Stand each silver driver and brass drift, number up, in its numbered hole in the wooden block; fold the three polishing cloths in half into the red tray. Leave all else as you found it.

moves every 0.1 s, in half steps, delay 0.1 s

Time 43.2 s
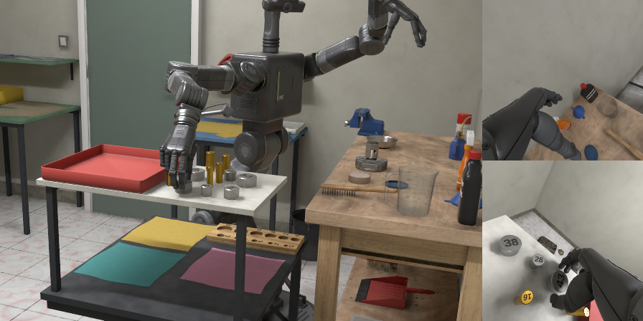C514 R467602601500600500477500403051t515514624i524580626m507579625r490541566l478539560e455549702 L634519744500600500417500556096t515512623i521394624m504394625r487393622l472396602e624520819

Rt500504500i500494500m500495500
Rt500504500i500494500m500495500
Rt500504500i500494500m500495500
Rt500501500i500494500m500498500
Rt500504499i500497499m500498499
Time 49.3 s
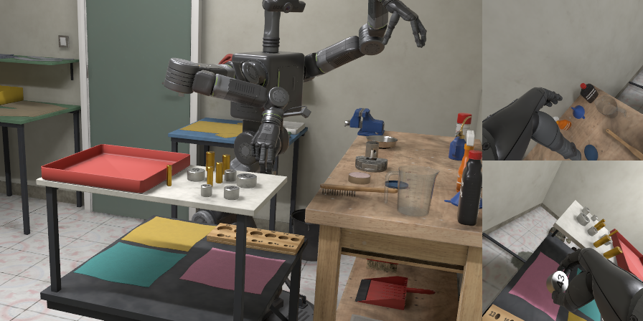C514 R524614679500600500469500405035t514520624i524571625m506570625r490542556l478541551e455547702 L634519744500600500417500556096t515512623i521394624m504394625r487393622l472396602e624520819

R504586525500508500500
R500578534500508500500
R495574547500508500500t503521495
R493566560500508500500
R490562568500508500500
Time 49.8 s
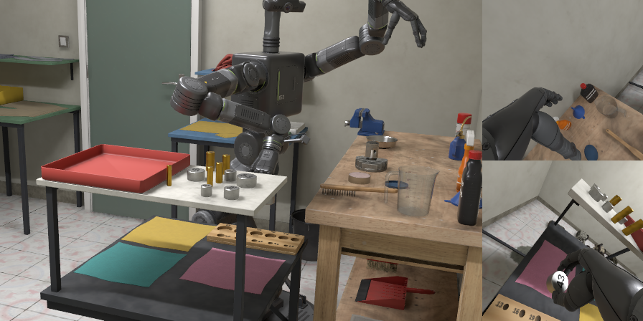C514 R525636687500600500462500407035t514520624i524570625m506570625r490543556l478541551e461562698 L634519744500600500417500556096t515512623i521394624m504394625r487393622l472396602e624520819

R487558570500508500500
R487560570500508500500
R487560570500508500500
R488560572500508500500
R488558572500508500500
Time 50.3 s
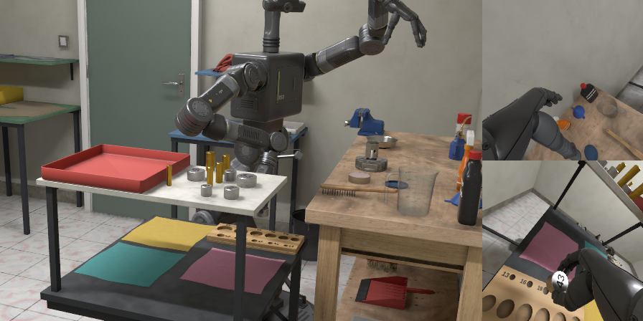C514 R521653704500600500456500410035t515520624i524571625m506570625r490543556l478541551e465579700 L634519744500600500417500556096t515512623i521394624m504394625r487393622l472396602e624520819

R489556569
R489552562e522550516
R493544551e534530500
R496534531e534514491
R498526514e524506494
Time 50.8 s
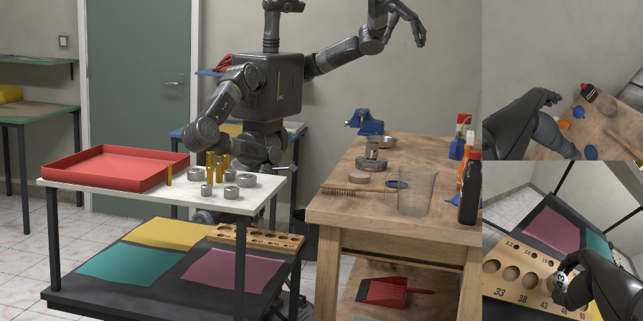C514 R518668721500600500453500412035t515520624i524571625m506570625r490543556l478541551e471594703 L634519744500600500417500556096t515512623i521394624m504394625r487393622l472396602e624520819

R498514505e513500495
R499504503
hold
hold
hold
hold
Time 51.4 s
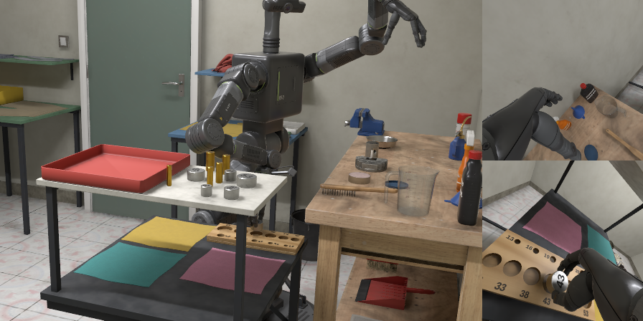C514 R518672723500600500453500412035t515520624i524571625m506570625r490543556l478541551e474594702 L634519744500600500417500556096t515512623i521394624m504394625r487393622l472396602e624520819

hold
R500498500
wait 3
R501500502498502501500
R501504502498504501500
R500508500500506500500
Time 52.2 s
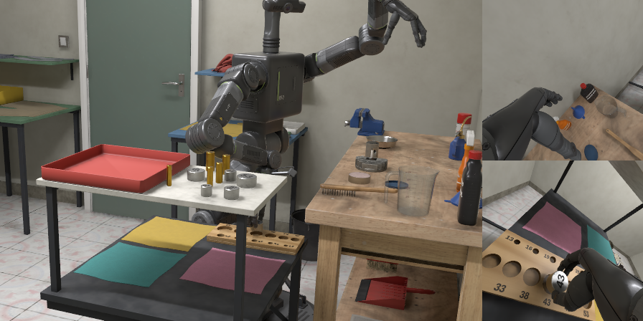C514 R518672722500600500452500412035t515520624i524571625m506570625r490543556l478541551e474594702 L634519744500600500417500556096t515512623i521394624m504394625r487393622l472396602e624520819

R500512500500508500500
R500510500500506500500
R501506502500504500500
R501502502
R501500502
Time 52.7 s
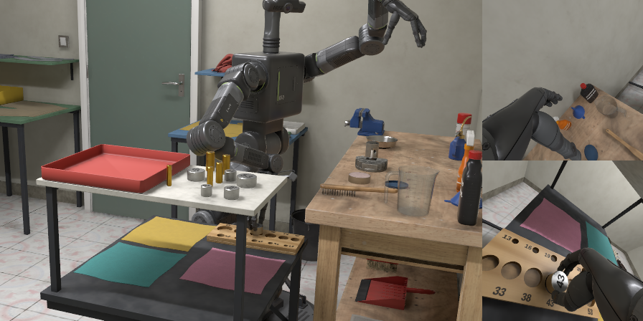C514 R518675722500600500448500415035t515520624i524571625m506570625r490543556l478541551e475596703 L634519744500600500417500556096t515512623i521394624m504394625r487393622l472396602e624520819

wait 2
R501500502
R501502502
R499506503
R499506503
R501506502499500498500
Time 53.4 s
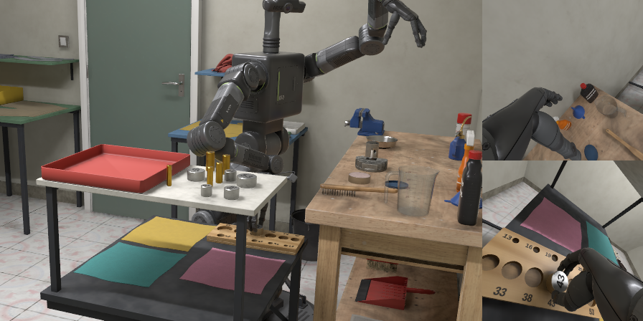C514 R518676722499600500448500415035t515520624i524571625m506570625r490543556l478541551e475597703 L634519744500600500417500556096t515512623i521394624m504394625r487393622l472396602e624520819

R501504502
hold
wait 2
R500498500t501511498i499494499m500495498
Rt501500500i500499500m500499500
Rt500499500i500501500m500501500
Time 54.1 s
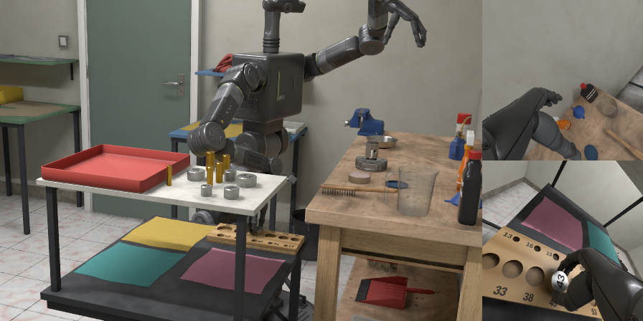C514 R518678722500600500448500415036t515520624i524571625m506570625r490543556l478541551e475597704 L634519744500600500417500556096t515512623i521394624m504394625r487393622l472396602e624520819

R499498503t500499500i500502500m500502500
Rt500499500i500502500m500503500
Rt500498500i500503500m500503500
Rt500495500i500507500m500507500r500499502l500500502
R501498502t500497500r500498506l500499503
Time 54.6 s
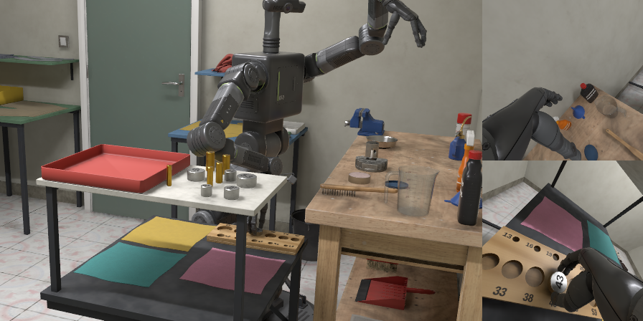C514 R518678722500600500448500415041t515517624i524573626m506574625r490543556l478541551e475597704 L634519744500600500417500556096t515512623i521394624m504394625r487393622l472396602e624520819

Rl501498506
Rr500499503l501498505
Rr500500502l500500503
Rr500500502l500500502
Rl500500502
